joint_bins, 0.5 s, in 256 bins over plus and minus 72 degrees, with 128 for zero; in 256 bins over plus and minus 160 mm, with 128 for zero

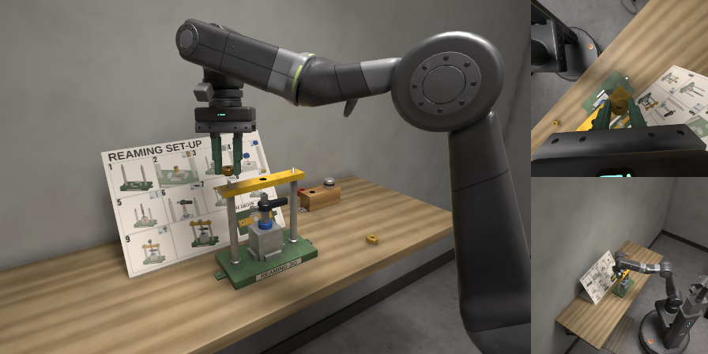R joints -76 30 41 8 111 -107, 224 502 250, -14 -1 -99, -9 100 0, 28. Torso joints 257. Base. Camera -289 275 435, 90 26 -35, 26 -96 -4

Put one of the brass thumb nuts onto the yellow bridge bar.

128 127 135 129 122 128 0 128 128 128 128
